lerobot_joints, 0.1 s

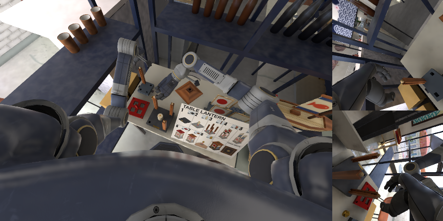R joints 16 61 -81 70 108 -74 -130, 423 88 258, 18 55 -81, -95 31 0, 35, tips 15 22 124, 24 72 125, 6 72 126, -10 41 63, -22 40 58. L joints 14 34 -18 82 -2 -73 -22, 624 268 279, 12 42 -90, -95 30 1, 36, tips 15 -21 124, 24 -72 125, 6 -72 125, -10 -40 66, -21 -39 59. Torso joints 749. Base. Head 8 67. Camera 93 9 806, 38 5 -92, 14 -99 0
{"right_j1.pos": 15.9, "right_j2.pos": 60.6, "right_j3.pos": -81.4, "right_j4.pos": 70.1, "right_j5.pos": 108.1, "right_j6.pos": -74.1, "right_j7.pos": -129.8, "right_grip.pos": 37, "right_thumb_x.pos": 15.0, "right_thumb_y.pos": 21.8, "right_thumb_z.pos": 124.4, "right_index_x.pos": 23.8, "right_index_y.pos": 71.8, "right_index_z.pos": 125.3, "right_middle_x.pos": 5.9, "right_middle_y.pos": 72.0, "right_middle_z.pos": 125.5, "right_ring_x.pos": -10.2, "right_ring_y.pos": 41.1, "right_ring_z.pos": 62.6, "right_little_x.pos": -21.7, "right_little_y.pos": 40.0, "right_little_z.pos": 57.7, "left_j1.pos": 14.4, "left_j2.pos": 34.4, "left_j3.pos": -17.7, "left_j4.pos": 82.0, "left_j5.pos": -1.9, "left_j6.pos": -72.6, "left_j7.pos": -22.1, "left_grip.pos": 38, "left_thumb_x.pos": 14.6, "left_thumb_y.pos": -20.9, "left_thumb_z.pos": 124.4, "left_index_x.pos": 23.7, "left_index_y.pos": -72.1, "left_index_z.pos": 125.0, "left_middle_x.pos": 6.1, "left_middle_y.pos": -72.1, "left_middle_z.pos": 125.4, "left_ring_x.pos": -10.0, "left_ring_y.pos": -40.3, "left_ring_z.pos": 65.8, "left_little_x.pos": -21.0, "left_little_y.pos": -39.2, "left_little_z.pos": 59.3, "t1.pos": 749.2, "forward.pos": 0.0, "left.pos": 0.0, "turn_left.pos": 0.0, "pan.pos": 7.8, "tilt.pos": 67.1}

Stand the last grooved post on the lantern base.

{"right_j1.pos": 25.0, "right_j2.pos": 62.6, "right_j3.pos": -81.2, "right_j4.pos": 78.8, "right_j5.pos": 107.7, "right_j6.pos": -74.2, "right_j7.pos": -121.5, "right_grip.pos": 37, "right_thumb_x.pos": 15.2, "right_thumb_y.pos": 21.9, "right_thumb_z.pos": 124.4, "right_index_x.pos": 23.8, "right_index_y.pos": 71.4, "right_index_z.pos": 125.3, "right_middle_x.pos": 5.8, "right_middle_y.pos": 71.8, "right_middle_z.pos": 125.5, "right_ring_x.pos": -10.2, "right_ring_y.pos": 41.0, "right_ring_z.pos": 63.9, "right_little_x.pos": -21.2, "right_little_y.pos": 39.6, "right_little_z.pos": 58.6, "left_j1.pos": 12.7, "left_j2.pos": 33.7, "left_j3.pos": -18.0, "left_j4.pos": 75.0, "left_j5.pos": -4.1, "left_j6.pos": -65.7, "left_j7.pos": -17.9, "left_grip.pos": 37, "left_thumb_x.pos": 14.8, "left_thumb_y.pos": -20.2, "left_thumb_z.pos": 124.4, "left_index_x.pos": 23.7, "left_index_y.pos": -71.5, "left_index_z.pos": 125.0, "left_middle_x.pos": 6.1, "left_middle_y.pos": -71.8, "left_middle_z.pos": 125.3, "left_ring_x.pos": -10.0, "left_ring_y.pos": -40.2, "left_ring_z.pos": 65.4, "left_little_x.pos": -20.7, "left_little_y.pos": -39.3, "left_little_z.pos": 59.3, "t1.pos": 748.4, "forward.pos": 0.0, "left.pos": 0.0, "turn_left.pos": 0.0, "pan.pos": 7.8, "tilt.pos": 67.1}
